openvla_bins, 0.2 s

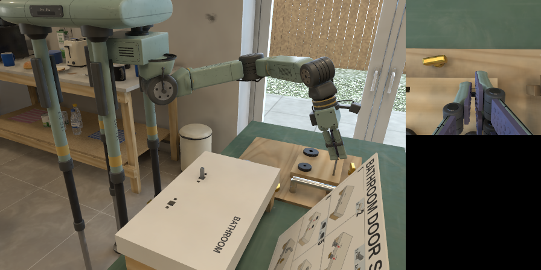R 393 52 887, 34 91 24, -46 38 -81, 4. Base. Camera 529, -1 -91 -42

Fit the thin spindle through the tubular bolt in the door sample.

128 103 116 128 128 128 0 128 128 128
